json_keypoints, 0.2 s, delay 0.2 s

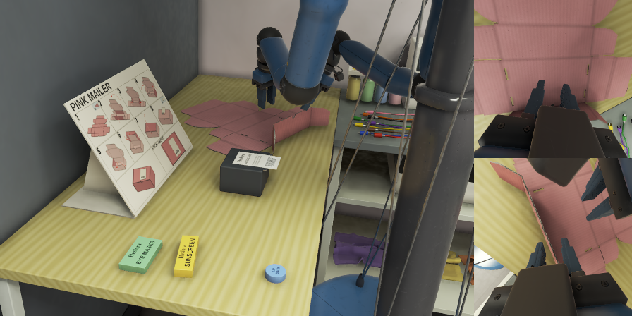R 437 -71 107, 21 40 -89, 97 5 26, 32. L 528 3 96, 16 -14 -98, 7 -99 16, 32. Base. Camera -668 979 617, 73 -53 -43, -57 -82 3
{"right": {"points": [410.8, -118.9, 214.0, 411.7, -72.2, 100.5, 461.6, -69.5, 113.7]}, "left": {"points": [508.9, 19.9, 213.7, 529.6, -22.9, 100.5, 525.9, 28.1, 92.4]}, "base": [0.0, 0.0, 0.000]}

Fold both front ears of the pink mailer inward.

{"right": {"points": [413.3, -121.6, 219.8, 415.4, -76.3, 105.8, 452.1, -112.6, 103.7]}, "left": {"points": [474.4, 58.3, 221.8, 512.2, 37.6, 106.9, 470.2, 67.0, 99.4]}, "base": [0.1, 0.0, 0.000]}
